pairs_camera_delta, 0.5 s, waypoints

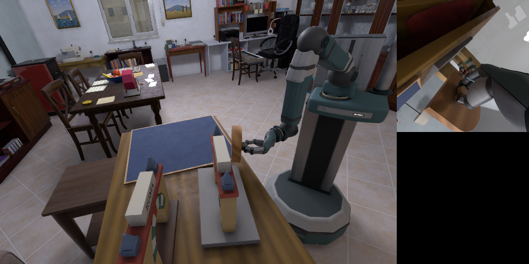R 189 56 801, -99 -2 12, -11 54 -84, 4, tips 15 37 123, 24 58 125, 6 55 123. Base. Camera 589, -9 -84 -53

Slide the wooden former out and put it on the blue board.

position x=-59 y=-36 z=+81 rotation rx=+1.4 ry=+8.4 rz=+5.7 grip=-4 thumb thumb_x=+2 thumb_y=+15 thumb_z=-6 index index_x=-2 index_y=-11 index_z=-4 middle middle_x=+0 middle_y=-5 middle_z=-3 | base forward=+0 left=+0 turn_left=+0.0
